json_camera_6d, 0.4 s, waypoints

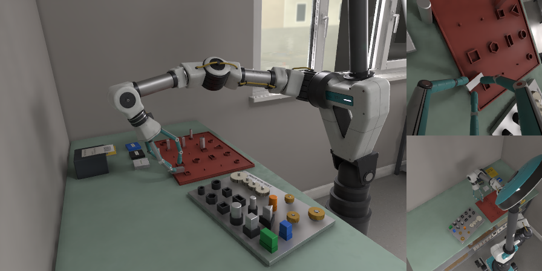R -103 104 953, 45 73 51, 80 -8 -60, 28, tips 0 -21 200, 18 10 200, -18 10 199. Base. Camera 1301, -5 -94 -34
{"arm": {"position": [-0.103, 0.104, 0.953], "rotation": [0.397, -0.674, 0.623, 0.799, -0.080, -0.596], "gripper": 0.028, "thumb": [0.000, -0.021, 0.200], "index": [0.018, 0.010, 0.200], "middle": [-0.018, 0.010, 0.199]}, "base": [0.000, 0.000, 0.000]}

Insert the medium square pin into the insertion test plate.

{"arm": {"position": [-0.102, 0.114, 0.957], "rotation": [0.392, -0.672, 0.628, 0.807, -0.077, -0.586], "gripper": 0.028, "thumb": [0.000, -0.020, 0.199], "index": [0.018, 0.010, 0.200], "middle": [-0.018, 0.011, 0.199]}, "base": [0.000, 0.000, 0.000]}
